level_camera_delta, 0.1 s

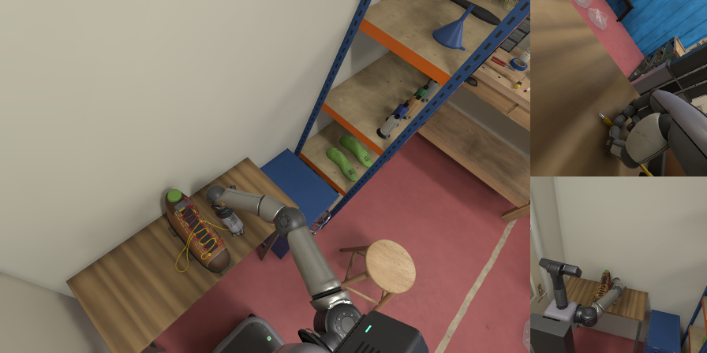R 58 1046 385, 0 100 0, 73 0 -68, 0, tips 14 32 90, 16 45 91, 6 37 57, -8 33 51. Base. Camera 1043, 14 84 52, 99 -17 0

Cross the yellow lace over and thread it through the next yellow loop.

R500501500t500503499i500496498m500500499r500500499 B500500500
